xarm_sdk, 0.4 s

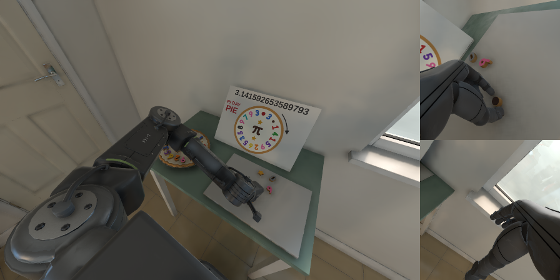R 522 -319 328, 0 0 -100, 100 0 0, 81, tips 13 -10 103, 18 89 104, 3 90 105, -11 90 102, -24 88 86. L 419 53 27, 0 0 -100, -95 32 0, 13, tips 13 -22 104, 13 -57 106, 5 -36 62, -8 -33 56, -18 -33 50. Base. Camera 121 46 588, 59 41 -69, 57 -82 0
right.set_servo_cartesian([521.6, -318.8, 327.7, -179.9, 0.0, 90.0])
right.set_gripper_position(850)
right.move_thumb(12.5, -10.4, 103.3)
right.move_index(17.7, 89.0, 104.3)
right.move_middle(3.3, 89.6, 105.3)
right.move_ring(-10.5, 89.9, 102.2)
right.move_little(-23.7, 87.8, 85.8)
left.set_servo_cartesian([419.2, 52.6, 27.3, -180.0, 0.1, -108.8])
left.set_gripper_position(134)
left.move_thumb(13.0, -21.5, 104.3)
left.move_index(13.0, -57.2, 105.6)
left.move_middle(5.5, -36.3, 62.3)
left.move_ring(-8.0, -33.4, 55.8)
left.move_little(-17.6, -32.9, 49.7)
base.move(0.0, 0.0, 0.0)

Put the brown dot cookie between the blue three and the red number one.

right.set_servo_cartesian([521.5, -318.8, 327.7, -179.9, 0.1, 90.0])
left.set_servo_cartesian([419.6, 52.6, 23.5, -179.9, 0.1, -108.9])
left.set_gripper_position(123)
left.move_thumb(13.0, -23.5, 104.3)
left.move_index(13.0, -54.1, 105.6)
left.move_middle(5.4, -36.6, 61.8)
left.move_little(-17.5, -32.9, 49.8)
base.move(-0.1, 0.1, 0.0)
